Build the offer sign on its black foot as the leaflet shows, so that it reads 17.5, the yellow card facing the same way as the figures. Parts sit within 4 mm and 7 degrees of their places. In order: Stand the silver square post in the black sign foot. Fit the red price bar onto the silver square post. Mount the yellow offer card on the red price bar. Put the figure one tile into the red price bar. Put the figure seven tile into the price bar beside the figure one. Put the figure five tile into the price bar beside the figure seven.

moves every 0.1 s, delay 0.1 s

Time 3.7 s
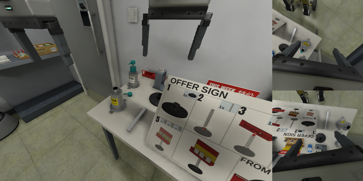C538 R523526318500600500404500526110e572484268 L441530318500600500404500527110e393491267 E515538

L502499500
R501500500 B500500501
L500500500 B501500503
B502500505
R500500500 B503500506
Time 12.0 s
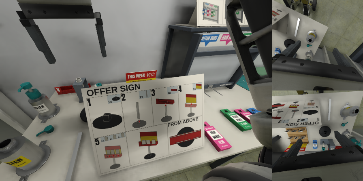C538 R465526313500600500407500462110e535484303 L400530264500600499407500462110e393491194 E478538

B498500418
B498500417
B498500416
B498500416
B498500417
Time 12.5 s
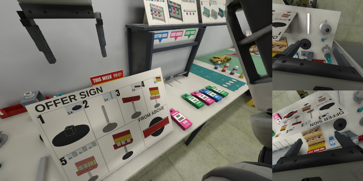C538 R465526313500600500407500462110e535484303 L400530264500600499407500462110e393491194 E478538

B497500418
B497500420
B498500423
B498500426
B498500429
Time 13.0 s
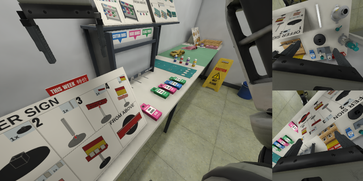C538 R465526313500600500407500462110e533484303 L400530264500600499407500462110e394491191 E478538

B498500433
B499501438
B499501443
R499500500 B499500448
L500500499 B498500454
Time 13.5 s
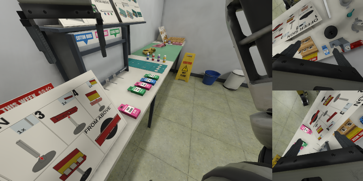C538 R465526313500600500407500462110e534484303 L400530264500600499407500462110e394491192 E478538

B499500460
B499500466
R499500500 B499500473
B499500480
B500500487
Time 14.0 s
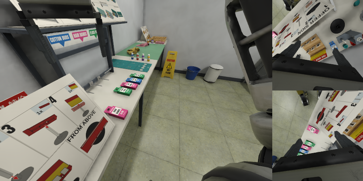C538 R465526313500600500407500462110e534484303 L400530264500600499407500462110e393491193 E478538

L499500499 B500500494
R499500500
hold
hold
hold
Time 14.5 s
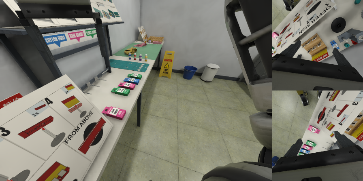C538 R465526313500600500407500462110e535484302 L400530264500600500407500462110e393491194 E478538

E502500
E517500
E542499
E572498
E602498
E628497
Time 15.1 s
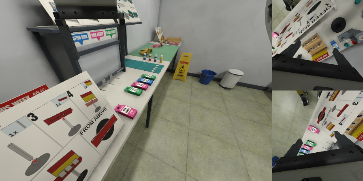C538 R482526319500600500402500481110e548484294 L409530283500600500402500481110e388491216 E489538

E647496
E659496
E662496
E657496
E644496
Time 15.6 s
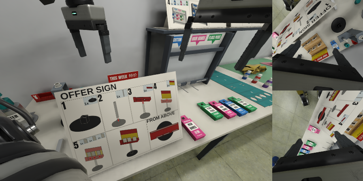C537 R552526305500600500419500558110e580484240 L476530334500600500419500558110e413491303 E536537

E624497
E598497
E566498
hold
hold
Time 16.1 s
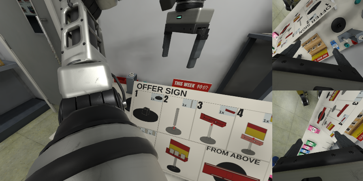C536 R585526265500600500464500593110e573484195 L537531331500600500464500593110e467492339 E569536

hold
hold
hold
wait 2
L490510503497496503460
L480520505494492507460
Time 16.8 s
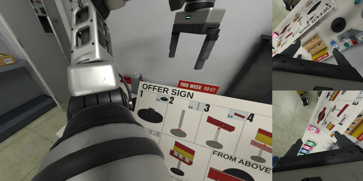C536 R586526262500600500467500594110e572484193 L540531330499600500466500594108e471492340 E571536

L471529509490489510460
L465535510488487513468e482530514
L461539510487485514500e479532511
L460540509488484514500e477538510
L464539507489486512500e478532505
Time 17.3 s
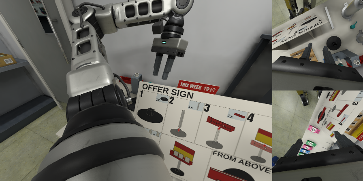C536 R586526262500600500467500594110e572484193 L522549334481595477444509582038e462506346 E571536

L469536505491488511500e480505493
L469537503492487511500e482489487
L466541503491485511500e485487487
L465545503491485510500
L465546501492485510500
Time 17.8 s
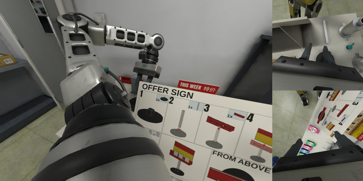C536 R586527262500600500467500594110e572484193 L502573337472582451421508560038e451509343 E571536

L467546499493485510500
L468546498493485509500e498507502
L471544495494487508500
L476539489496491506500
L483531485498495504500
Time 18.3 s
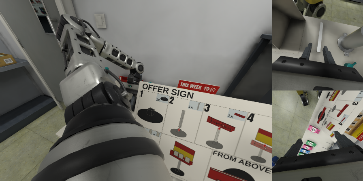C536 R586526262500600500467500594110e572484193 L487595335474572435408502539038e450511343 E571536

L489522485
L495513489
hold
L500501499
hold
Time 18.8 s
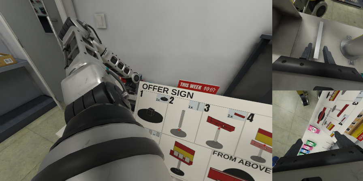C536 R586526262500600500467500594110e572484193 L483604329474570434407500536038e451513345 E571536

hold
L497505495
L495511489
L494513487
L495512489501499500500
L497507494
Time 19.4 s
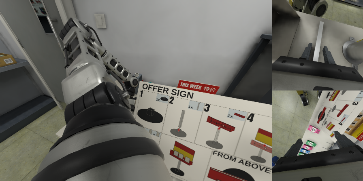C536 R586526262500600500467500594110e572484193 L480608325474570434407500536038e452514345 E571536

L499502498500500499500
hold
L500500501500500500500
L500500501500500500462
hold
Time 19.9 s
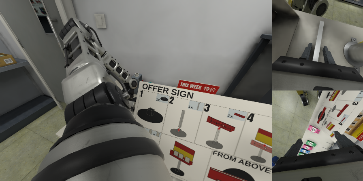C536 R586526262500600500467500594110e572484193 L480609324475571434407500536038e452514345 E571536

hold
hold
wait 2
L501486501501500501500
L503472505503499502500
L509467519511495506500
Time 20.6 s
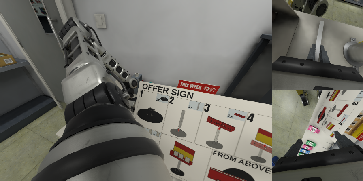C536 R586526262500600500467500594110e572484193 L480607324475571435407500536015e451512344 E571536

L516467534519492511500
L520467544524490514500
L521467546526489515500
L520468544526488515500
L519469540526487514500
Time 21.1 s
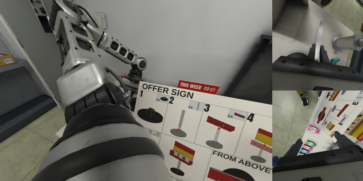C536 R586526262500600500467500594110e572484193 L488589343467585458406471517015e452503340 E571536

L517472534526486512500
L516475529526485511500
L514478523526483510500
L512481517526482508500
L510484511526482506500
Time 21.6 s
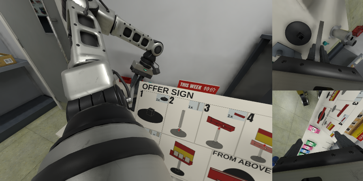C536 R586526262500600500467500594110e572484193 L498574360453588490417452472015e463496340 E571536

L509486507526482505500
L508488503526481504500e515491496
L507489501526480504500e513495499
L506489499525480503500e513498501
L507491499525481503500e518495500
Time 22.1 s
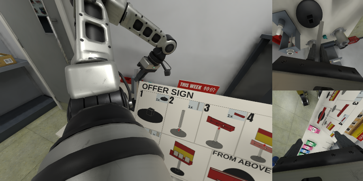C536 R586526262500600500467500594110e572484193 L503566364442580516442474422015e474488337 E571536

L506501499523483503500
L504511499518486502500
L502518499510491501500
L501519500
L500512500
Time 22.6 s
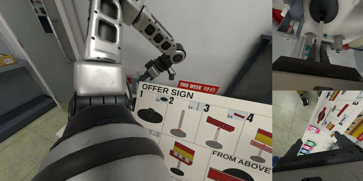C536 R586527262500600500467500594110e572484193 L505569363434571525464500407015e484488338 E571536

L500504500
hold
hold
L499506500501500500500
L498512500
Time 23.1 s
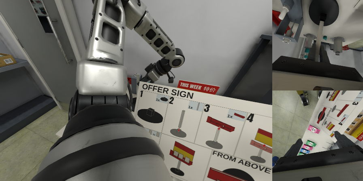C536 R586527262500600500467500594110e572484193 L505572363434571525464500407015e485489339 E571536

L499515500
L500516500
L500516500
L500514500
L500508500
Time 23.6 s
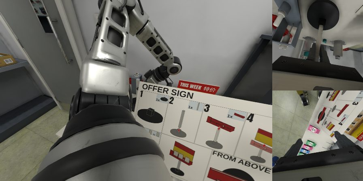C536 R586527262500600500467500594110e572484193 L505581363434571526464501407015e489493343 E571536

hold
hold
L500501500499500500531
hold
hold
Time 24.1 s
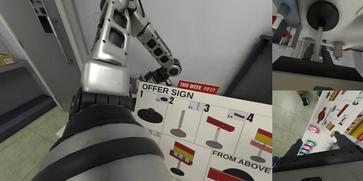C536 R586527262500600500467500594110e572484193 L505582363434570525464500407043e489494343 E571536

L500500500
L502498499
L510490497
L519481496500501500500
L530477508498506498500
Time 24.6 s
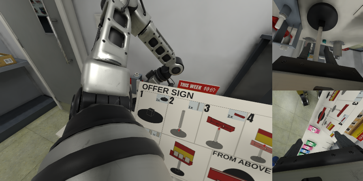C536 R586527262500600500467500594110e572484193 L508579362434571525464500407046e490493342 E571536

L537478523496511495500
L540482536494514493500
L541486544493517492500
L542487547492518492500
L541488548492519492500
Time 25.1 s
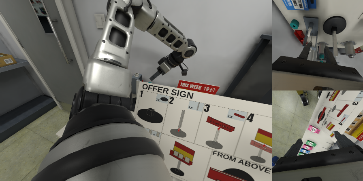C536 R586527262500600500467500594110e572484193 L531568381451581532440495420046e494495343 E571536

L536490551492521491500
L529493553492524491500
L510501552491527492500
L490509549491529493500
L470516541493529495500
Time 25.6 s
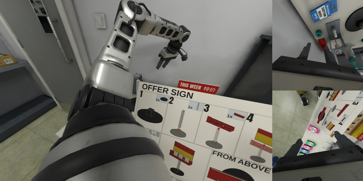C536 R586527262500600500467500594110e572484193 L541566406476592532413495451046e496502348 E571536

L457521531494526497500
L453523522495523498500
L454522518496520499500e453531503
L457521515497519500500e464524500
L458520514497518500500e472512496
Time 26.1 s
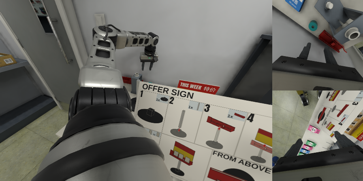C536 R586527262500600500467500594110e572484193 L519577420495596529400497494046e472518354 E571536

L457520515497518499500e478505495
L453521516496519499500e483505496
L452524517496519500500
L460529516497516500500
L472532513498512500500
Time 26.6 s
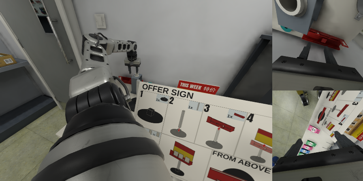C536 R586527262500600500467500594110e572484193 L495589429506597522404500528046e461524352 E571536

L487529509499506501500
L497522505
L500511502
hold
hold
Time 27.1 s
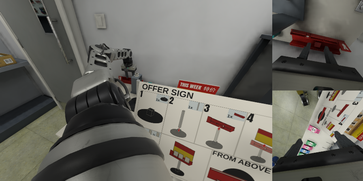C536 R586527262500600500467500594110e572484193 L490601432507598520406500535046e463533354 E571536

hold
L501509502
L502518503
L502522504
L501518504500501500500
L501510502
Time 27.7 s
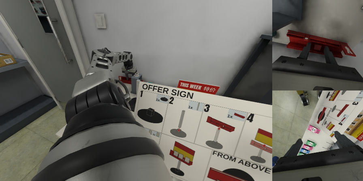C536 R586527262500600500467500594110e572484193 L490607433507598520406500535046e465539355 E571536

L501503500500500500500
hold
hold
L499500500500500500460
L499500500500500500460
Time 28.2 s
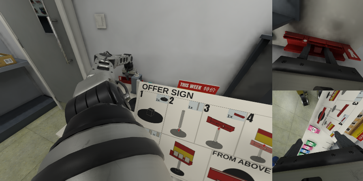C536 R586527262500600500467500594110e572484193 L490609434508598520407500536046e466542355 E571536

L500500500500500500460
hold
hold
hold
L501485500
L501468500
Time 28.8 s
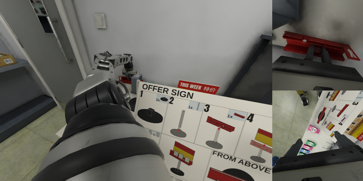C536 R586527262500600500467500594110e572484193 L490609434507598520407500536022e466542355 E571536

L502452498503499499500
L506444494505499497500
L507439491506499497500
L508438490506498496500
L508441484505498497500
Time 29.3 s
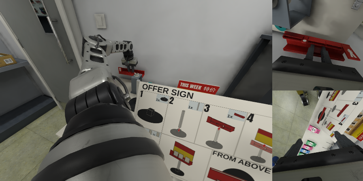C536 R586527262500600500467500594110e572484193 L493584432510596526406500535022e459523351 E571536

L509444475504499498500
L510453463
L510463452e481467471
L509476444498501500500e482470469
L509485440496501501500e484475469
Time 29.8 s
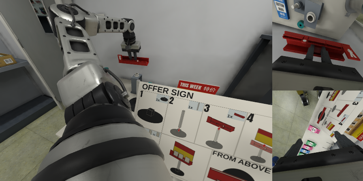C536 R586527262500600500467500594110e572484193 L498557415512594532406501533022e449503339 E571536

L509492438495501502500
L508496436494502502500e481496479
L508497436494502502500e476514489
L508498438495501502500e478521496
L508507447496501502500e484522501
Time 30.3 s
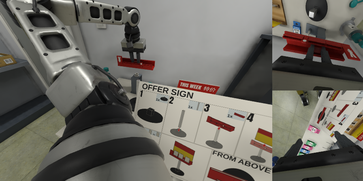C536 R586526262500600500467500594110e572484193 L502552381510596524406501535022e438498325 E571536

L506515459496502502500e491515502
L504521477
L502521492
L501513499
L501504501
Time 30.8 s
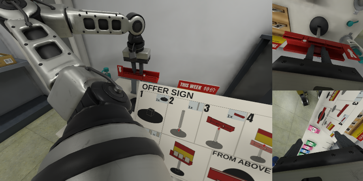C536 R586527262500600500467500594110e572484193 L504560363507598519407500536022e433504325 E571536

hold
L500500500
L500501500
L500505500
L500510501
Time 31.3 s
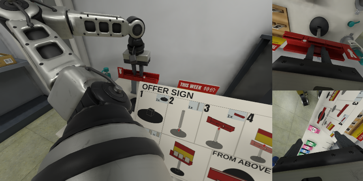C536 R586527262500600500467500594110e572484193 L504561363508598519407500536022e433505325 E571536

L500513501
L500514500
L500513500
L500512500
L500508500
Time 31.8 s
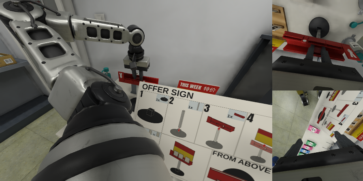C536 R586527262500600500467500594110e572484193 L504568364508598519407500536022e434506326 E571536

L500502499
hold
L500502500499500500500
hold
L500502500499500500516
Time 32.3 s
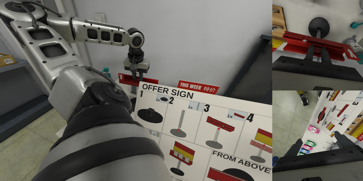C536 R586527262500600500467500594110e572484193 L504570364508598519407500536022e434506327 E571536

hold
L500501500500500500500
hold
L500498499
L499487498
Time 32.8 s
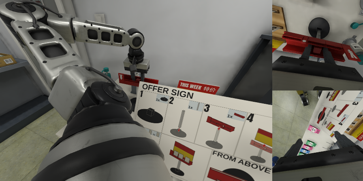C536 R586527262500600500467500594110e572484193 L504570363508598519407500536038e434506327 E571536

L499475496500499500500
L506469500498494499500
L516470507494488498500
L530481516491481497500
L540493522489475495500
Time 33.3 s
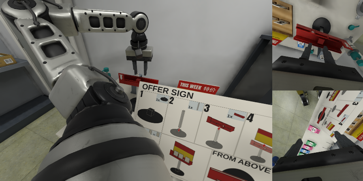C536 R586527262500600500467500594110e572484193 L509557365508599514403504524038e436504328 E571536

L545501521488472495500
L546503515488471495500
L548503508489471495500e539507524
L549503504489471495500e538500516
L550504501489471494500e537494510
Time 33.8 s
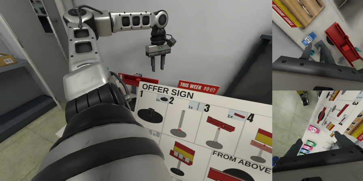C536 R586526262500600500467500594110e572484193 L536557373514599496407511464038e462506347 E571536

L550505499490471494500
L551505497490471495500
L551505495490471495500
L552505495490471495500
L551506495490472495500
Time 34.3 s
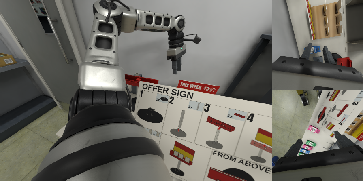C536 R586526262500600500467500594110e572484193 L563560371527596487441506420038e483501348 E571536

L545513495492477495500
L537521495494483496500
L524522495497491498500e517509503
L513519496e509509504
L505511498
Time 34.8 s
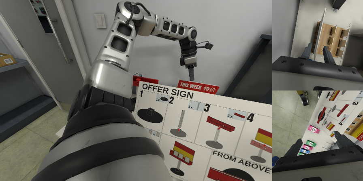C536 R586526262500600500467500594110e572484193 L580568368534593486464499407038e495503348 E571536

hold
L500501500
hold
L500502500500500500484
L502509499
L505518497
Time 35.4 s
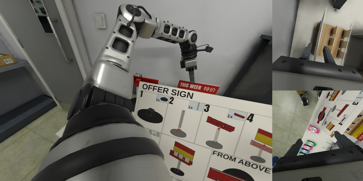C536 R586527262500600500467500594110e572484193 L580571368535593487464500407037e496505349 E571536

L507521497
L506518498500500499500
L503510499
hold
hold
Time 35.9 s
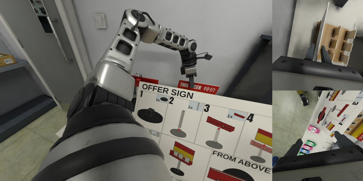C536 R586527262500600500467500594110e572484193 L583579367535593486464500407022e499508350 E571536

hold
L500500500500500500478
hold
hold
hold
hold
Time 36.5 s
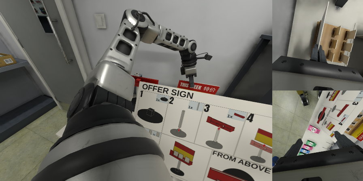C536 R586527262500600500467500594110e572484193 L583579367535593486464500407002e499508350 E571536

hold
L500487500
L499473500
L494463500
L486461501
L470463503500499501500
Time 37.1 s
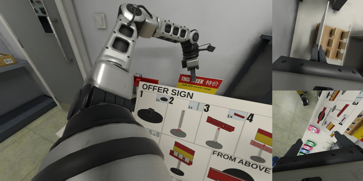C536 R586527262500600500467500594110e572484193 L581567367535593487464500407002e496504349 E571536

L455467505499499502500
L448469505499500503500
L447469506499500503500
L447469505e458504495
L446469504499500502500
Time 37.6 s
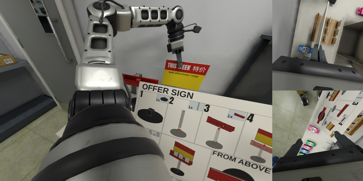C536 R586527262500600500467500594110e572484193 L556549370533593486465498406002e475503348 E571536

L446469504499500502500
L446471504
L445472503
L444473500e468502484
L443475499501500499500
